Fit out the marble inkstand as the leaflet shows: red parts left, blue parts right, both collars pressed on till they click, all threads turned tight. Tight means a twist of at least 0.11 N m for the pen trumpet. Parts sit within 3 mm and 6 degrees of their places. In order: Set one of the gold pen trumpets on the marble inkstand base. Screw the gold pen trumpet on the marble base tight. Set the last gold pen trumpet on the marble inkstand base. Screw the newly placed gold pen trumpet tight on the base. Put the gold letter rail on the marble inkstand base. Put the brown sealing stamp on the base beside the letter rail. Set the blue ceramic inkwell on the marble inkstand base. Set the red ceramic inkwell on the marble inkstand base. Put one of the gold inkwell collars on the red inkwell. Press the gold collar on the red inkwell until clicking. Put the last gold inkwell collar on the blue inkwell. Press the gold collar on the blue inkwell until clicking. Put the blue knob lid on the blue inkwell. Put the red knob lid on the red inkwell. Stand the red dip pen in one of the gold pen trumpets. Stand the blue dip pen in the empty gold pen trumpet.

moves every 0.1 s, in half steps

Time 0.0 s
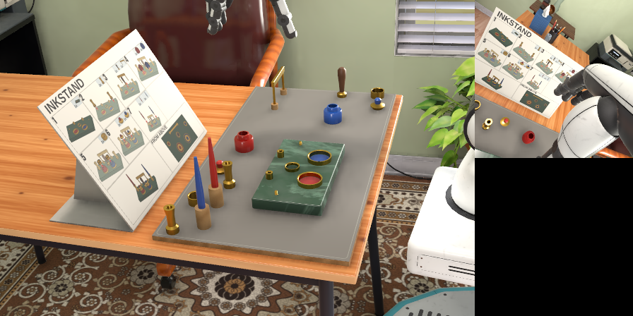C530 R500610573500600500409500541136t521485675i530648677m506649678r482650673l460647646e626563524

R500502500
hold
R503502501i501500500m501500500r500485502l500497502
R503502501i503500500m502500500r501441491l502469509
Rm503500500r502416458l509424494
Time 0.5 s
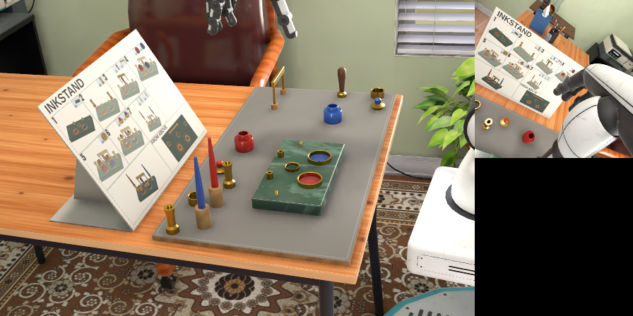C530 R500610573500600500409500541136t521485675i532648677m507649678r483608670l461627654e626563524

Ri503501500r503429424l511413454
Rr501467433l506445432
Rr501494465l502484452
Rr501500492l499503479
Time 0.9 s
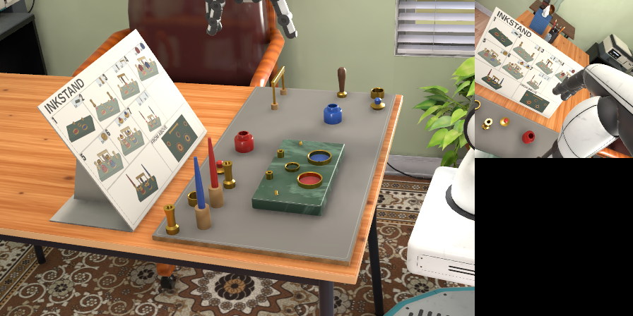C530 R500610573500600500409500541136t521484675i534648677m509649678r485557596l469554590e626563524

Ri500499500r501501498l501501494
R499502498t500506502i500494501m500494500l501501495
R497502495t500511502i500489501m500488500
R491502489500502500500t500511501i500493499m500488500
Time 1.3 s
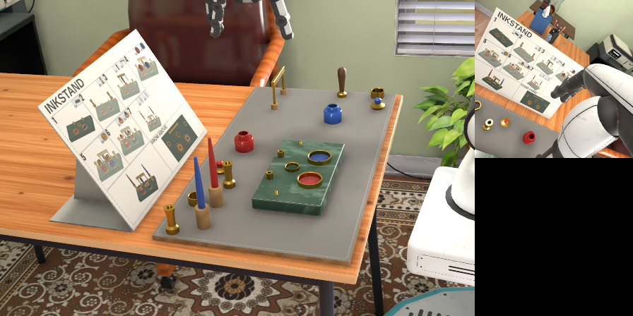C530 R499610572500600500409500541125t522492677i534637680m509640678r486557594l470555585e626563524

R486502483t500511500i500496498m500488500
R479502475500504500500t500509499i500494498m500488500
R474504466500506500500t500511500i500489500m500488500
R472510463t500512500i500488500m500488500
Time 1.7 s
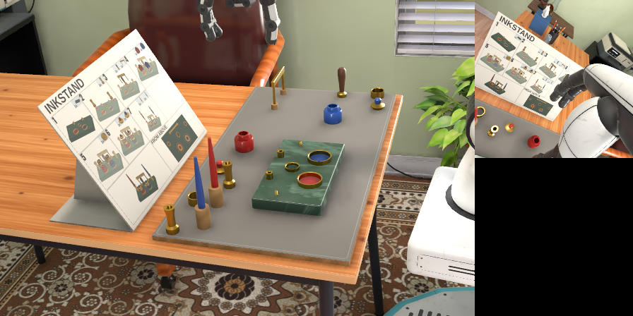C530 R494611565500600500410500544100t522505677i533627678m509626678r486557594l470555585e625563526

R471518464500504500500t500512500i500487500m500488500
R474528469498504501500t500510500i500488500m500488500
R478538473498504501500t500510500i500488500m500488500
R483544477t500510500i500488500m500488500
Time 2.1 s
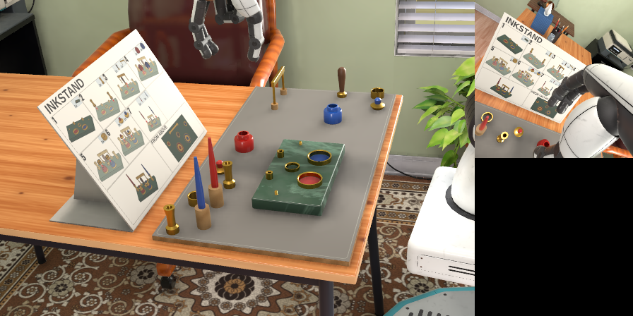C530 R489617559500600500412500547071t522519677i533611678m509610678r486557594l470555585e621563528

R487546480500502500500t500510500i500488500m500488500
R489548485t500509500i500488500m500488500
R492552486499502503500t500510500i500488500m500489500
R494552490t500510500i500495500m500495500
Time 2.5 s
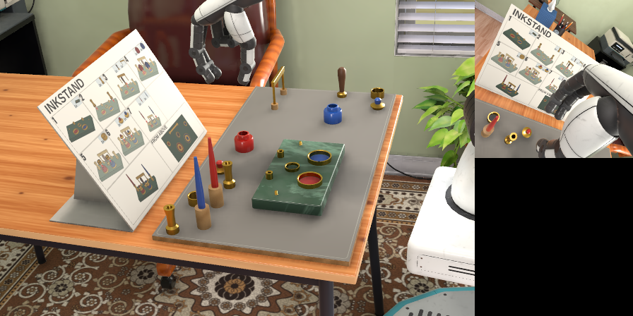C530 R486628555500600500412500548044t522531677i534596678m509595678r486557594l470555585e620562529

R495550491t500510500i500496500m500497500
R494552494500502500500t500507498i500495499m500495498r500500498l500500499
R497552495t500501500i500498500m500499500r500499500l501500500
R498552497t500502500i500499500m500499500
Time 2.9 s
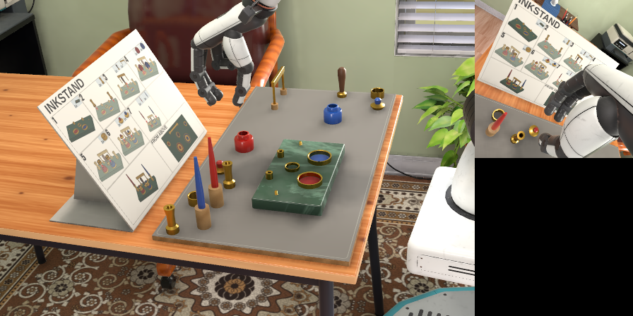C530 R485639553500600500413500549033t522538676i534592678m509592677r486557594l470555584e618562530

R498554497t501512498i499495499m500496499r500500498l501501498
R499554498t500501500i500501500m500501500r500501500l500501500
R501552497l500500501
R501550497l500499501
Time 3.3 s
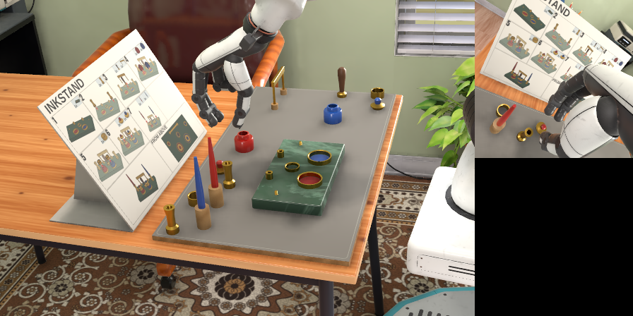C530 R484650553500600500413500549031t522540676i533593678m509593677r486557594l470556585e615562530

R502546499
R500540500
R500532500
R502528499
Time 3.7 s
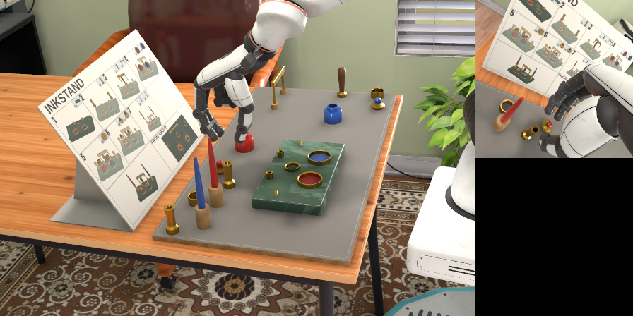C530 R484658553500600500413500549033t521539676i533593678m509594678r486557594l470555584e613562530

R503528501
R503522501
hold
hold
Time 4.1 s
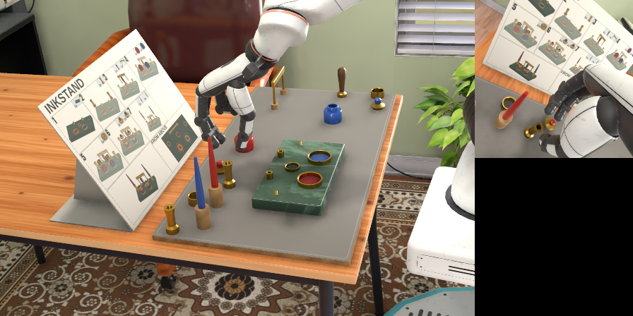C530 R484661553500600500413500549033t521539676i533593678m509594678r486557594l470555584e611562531

R500502500
R498514501
R496532500
R496554500
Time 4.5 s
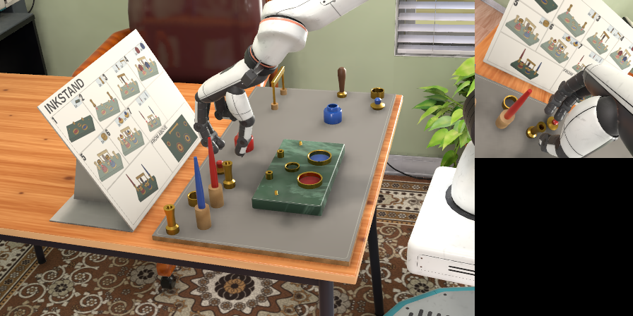C530 R483666553500600500413500549033t521539676i533593678m509594678r486557594l470555584e609562531

R496568500
R497562499
R500546500
R503528501499500503500
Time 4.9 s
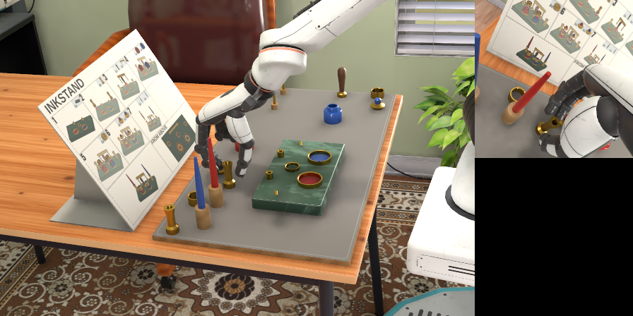C530 R482678552500600500413500549033t521539676i533594678m509594678r486557594l470555584e603562532

R503518501
R503508501
hold
R500502500
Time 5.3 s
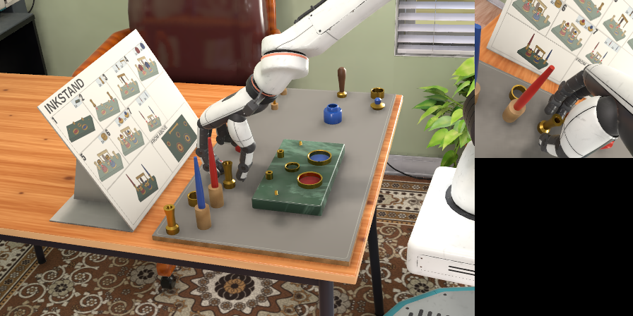C530 R483679552500600499413500549033t521539676i533594678m509594678r486557594l470555584e602563532

R500502500
Rt500502500i500498500m500498500
Rt500505500i500496500m500496500
Ri500496500
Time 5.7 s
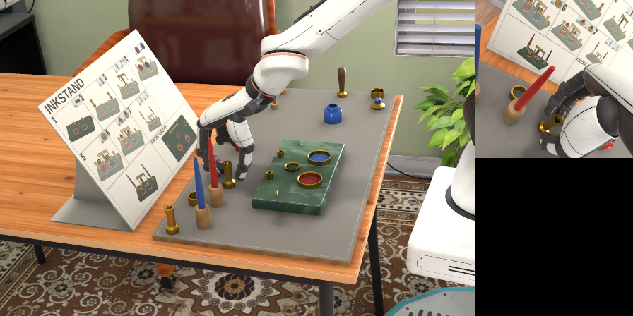C530 R483679552500600499413500549028t522542676i534591678m509591678r486557594l470555584e602563532

Rt500504500i500496500m500496500
Rt500503500i500496500m500496500
Rt500503500i500495500m500496500
Rt500503500i500495500m500496500
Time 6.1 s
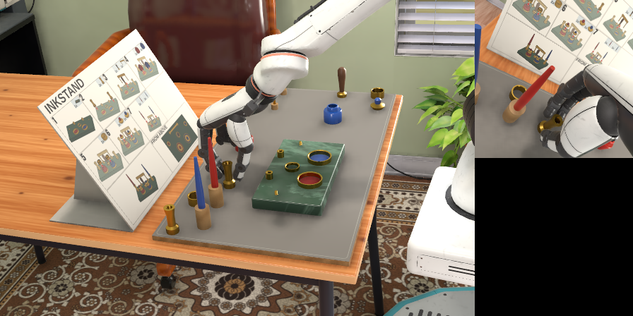C530 R483679552500600499413500549019t522546676i534586678m509586678r486557594l470555584e602563532

Rt500504500i500495500m500496500
Ri500495500m500496500
Rt499504500i500495500m500496500
Rt499504500i500495500m500496500
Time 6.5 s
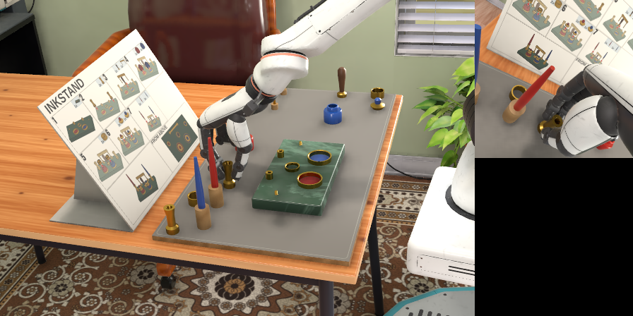C530 R482679552500600499413500549009t521550676i534580678m509581678r486557594l470555584e602563532

Rt500504500i500495500m500496500
Rt500501499i500499499m500500499
Rt501505498i499498498m500498498r500500498l500501498
Rt501509497i499497498m500497498r500500496l501501496
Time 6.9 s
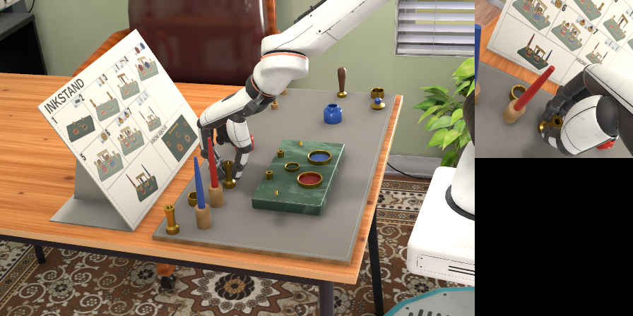C530 R483679552500600499413500549007t521551676i534579678m509581677r486557593l469556583e602563532

Ri499496499r500500496
R500498500m500496499r500500496l501501496
R502490499i499495498r500500496l501501497
R503476498m500495498r500500496l501501497
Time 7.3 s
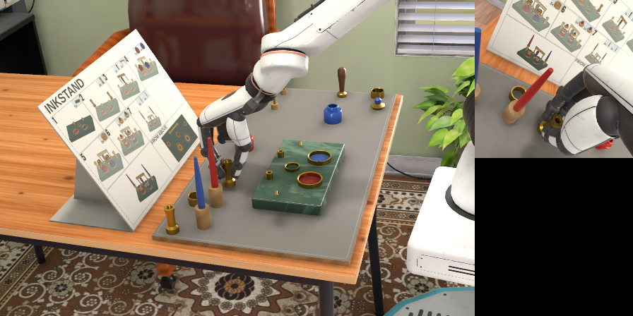C530 R483678552500600499413500549006t522552676i534578678m509580678r486557587l470557578e602562532

R513452490500502500500r500501496l500501497
R527432478500504500500
R547438458500504500500i499496499r500501496l500501497
R565458441500506500500
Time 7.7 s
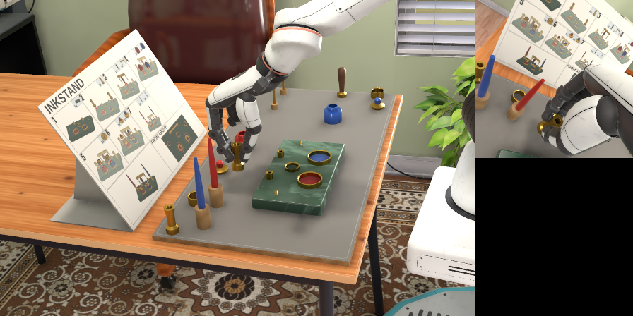C530 R490665546498600500414499551006t522552676i534578678m509580677r486558583l470558575e615562530

R573478434499508498500r499501496l500501497
R575496433501508497500
R563516444500506496500
R547528458498504497500r500502499
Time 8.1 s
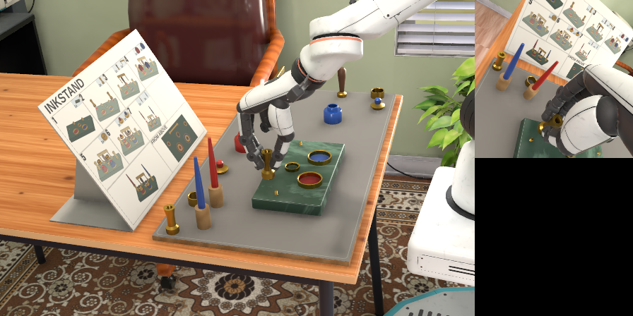C530 R505664533498600501417498556006t522552676i534578678m509580677r486559580l469559573e630564533

R526532476
R510528492
hold
R501508502
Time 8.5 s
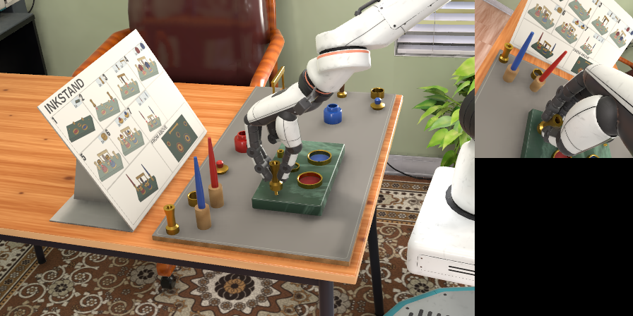C530 R507669531499600500417499556006t522552676i534578678m509580677r486560580l469559573e630564534

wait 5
R501502502
hold
hold
hold
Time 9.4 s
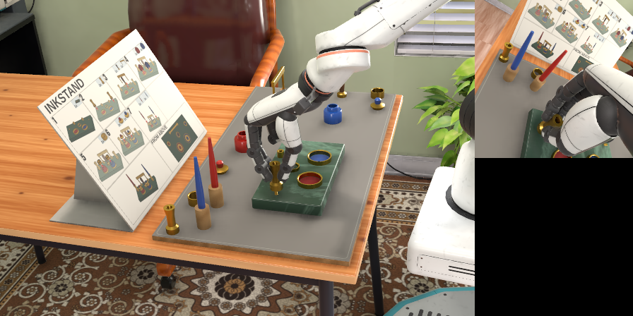C530 R507669531499600500417500556006t522552676i534578678m509580677r486560580l469559573e630564534

R500506500503500501500
R499510498505500502500
R500512500
R501512502
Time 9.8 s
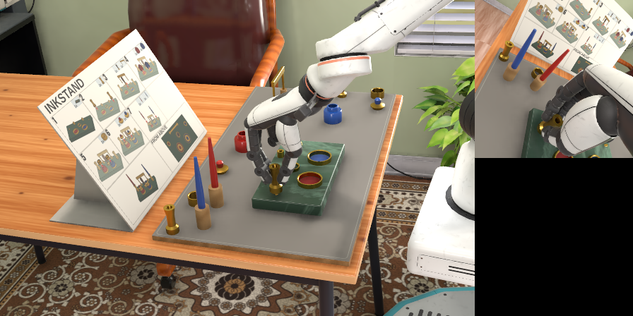C530 R507671531499600502417498556006t522552676i534578678m509580677r486560580l469559573e629564534

R501512502
R500508500
R500504500
hold
hold
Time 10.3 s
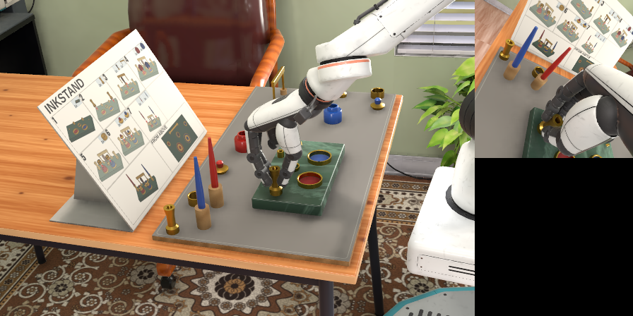C530 R507672531499600502417498556006t522552676i534578678m509580677r486560580l469559573e628564534

R501502502498524501500
R501502502498548501500
R501504502500566500500
R499504503497580499500
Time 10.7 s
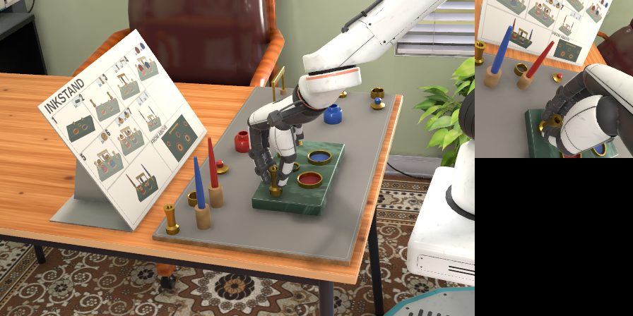C530 R507672531498600501445498584006t522552676i534578678m509580677r486560580l469559573e620562533

R499504503497590499500
R499504503498596497500
R499504503498602497500
R500504504498604497500
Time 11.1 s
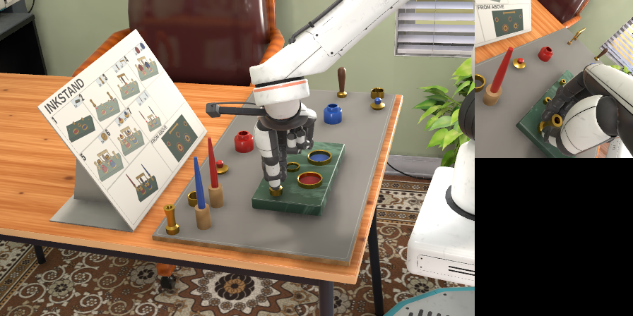C530 R506672531498600500517500599006t522552676i534578678m509579677r486560580l469559573e598563526

R502504503498606497500
R501504502498606497500
R501504502499606498500
R502504503499606498500
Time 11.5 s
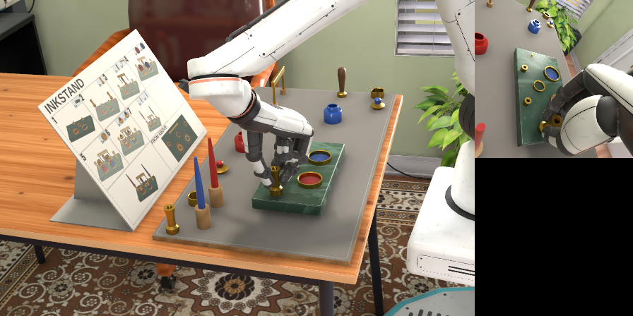C530 R506672531498600501583501555006t521551676i534578678m509579677r486560580l469559573e578569524

R502504503497606499500
R502504503496604500500t501510497m500497499
R504504503496600500500
R504504503496596500500
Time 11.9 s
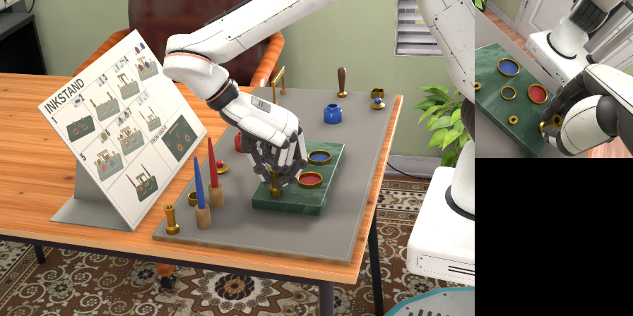C530 R506672531500600501598501480006t521551676i534578678m509579677r486560580l469559573e569573530

R504504503497584502500
R503502501497564502500
R503502501497538502500
hold
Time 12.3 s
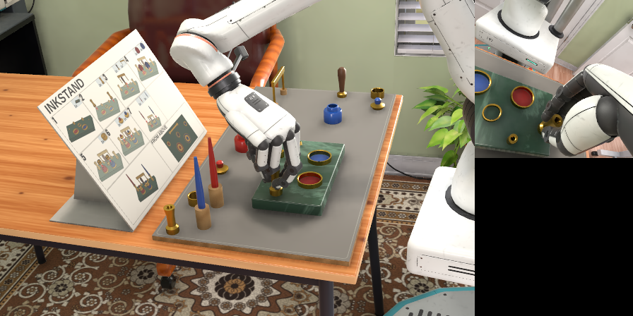C530 R506672532500600501582500443006t521551676i534578678m509579677r486560580l469559573e571572535

hold
R503504501t501507498i499497499m500498499
Rt500502500i500499500m500499500
Rt500499500i500501500m500501500
R503504501498494501500t500499500i500501500
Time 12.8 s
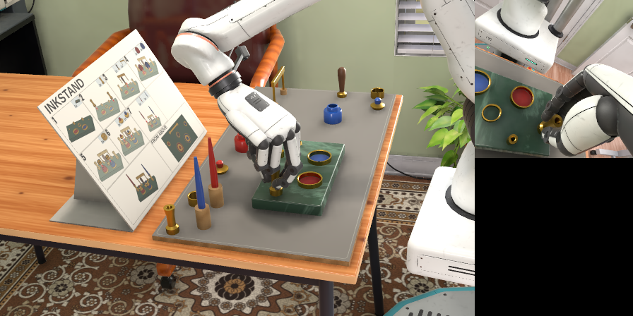C530 R506672531500600500583500444008t521550676i534578678m509580677r486560580l469559573e571572535

R503504501498472501500t500498500i500502500m500502500
R500504500501446502500t500498500i500503500m500503500
R500502500501426502500t500495500i500507500m500507500r500499502l500499502
R500500500500412500500i500507500r500498506l500500504
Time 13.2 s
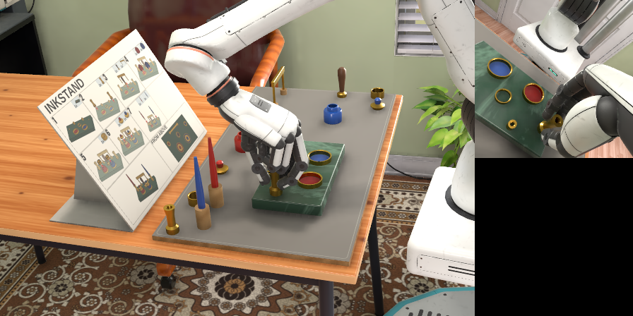C530 R506672531499600499599501485017t521546676i534583678m509585677r486560581l469559574e570573532

R500502500502402499500t501498500r500498505l500498504
R500502500503394501500i500503500r500498509l502496505
R500500500503392501500l501497505
R502500499502392499500r500499506l501500503
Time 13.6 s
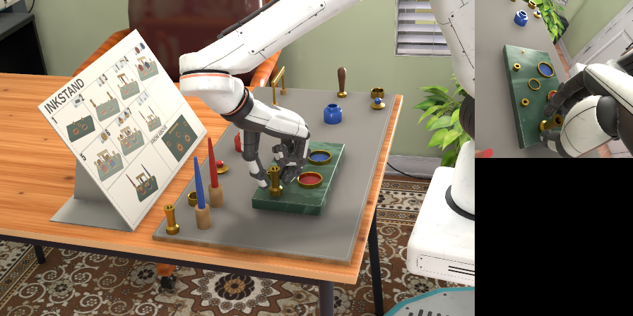C530 R506672531499600499580501560021t521545676i534588678m509587677r486557590l470555580e575570525

R503500501502394499500r500500503l500500502
R503500501503394501500r500500503l501500503
R503500501501392502500
R503500501501394502500l500500503
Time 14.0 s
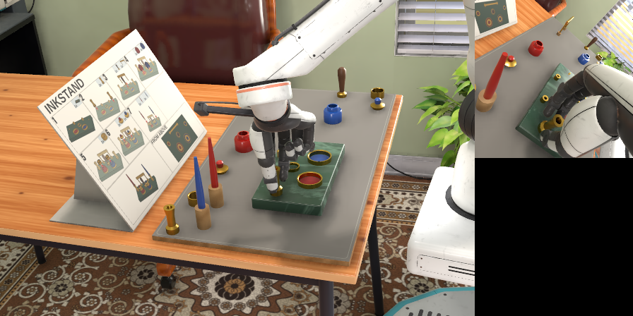C530 R506673531500600499512501599021t522545676i534588678m509587677r486557594l470555583e593564525

R501498502501396502500
R503498501501402502500l500500501
R503500501499406503500
R503500501499414503500
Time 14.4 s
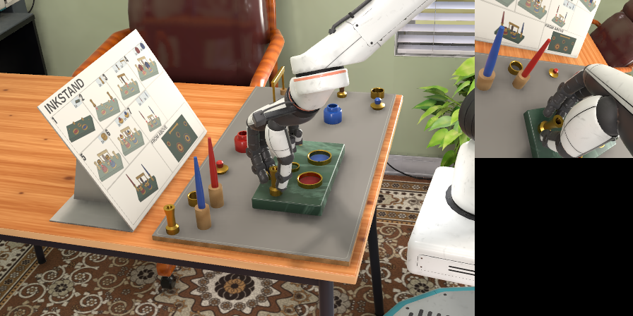C530 R506673531501600500442501581021t522545676i534588678m509587677r486557594l470555585e615562531

R503500501500426504500
R503500501500442504500
R502500503499468503500
R499498503499490503500
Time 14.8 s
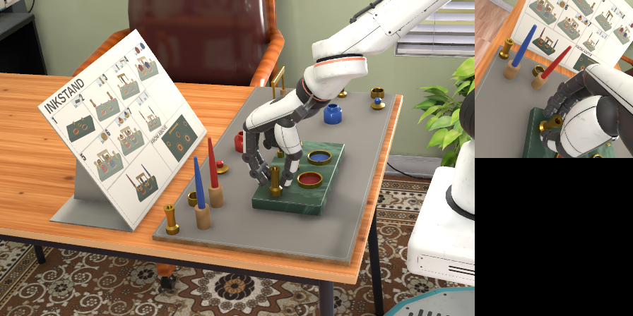C530 R506672531500600500418500557021t522545676i534588678m509587677r486557594l470555585e627563533

hold
hold
Rt500502500i500498500m500498500
Rt500505500i500496500m500496500
hold
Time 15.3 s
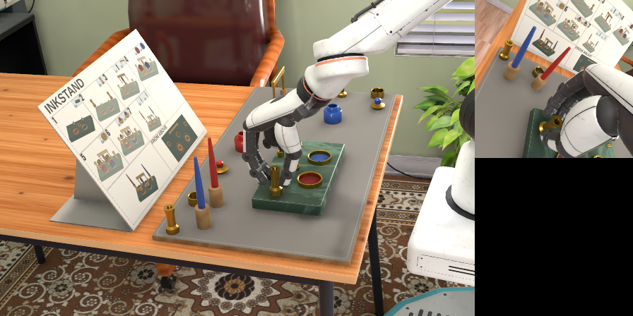C530 R506672531499600500417499556017t522547676i534586678m509586677r486557594l470555585e628563533

Rt500504500i500496500m500496500
Rt500499500i500496500m500496500
Ri500496501m500496501
Ri500496501m500496501
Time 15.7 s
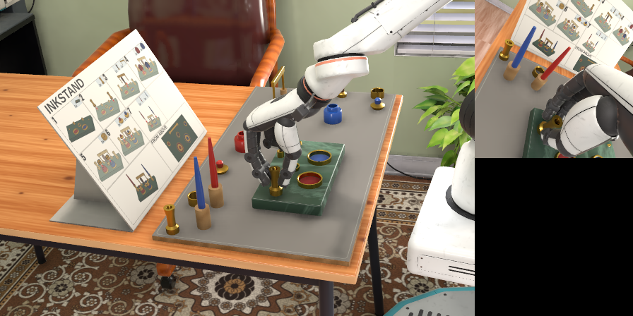C530 R506672531499600500417499557012t522548677i534581678m509580678r486557594l470555585e628563533

Ri499495500m500496500
Ri499493499m500494500
Rt500504499i499497499m500498499r500500499
R503504501t500507498i499497498m500498498r500500496l501501497
